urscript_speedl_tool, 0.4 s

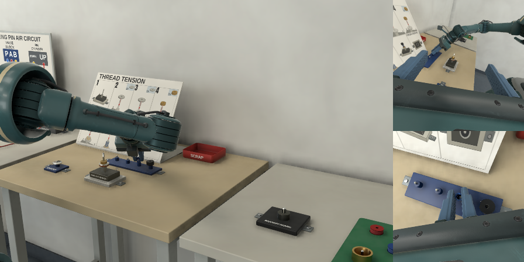R -202 535 1481, 5 78 63, 100 -1 -6, 12. L -602 332 1508, 93 7 -37, -36 -6 -93, 110. Base. Camera 574, 0 29 96, 100 1 0

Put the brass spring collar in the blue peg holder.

speedl(in_tool([0.004, 0.000, -0.006, 0.00, 0.01, 0.00]), a=5) # right
rq_move(194) # right
speedl(in_tool([0.000, 0.000, 0.000, 0.00, 0.00, 0.00]), a=5) # left
rq_move(0) # left
set_base([0.000, 0.000, 0.000])
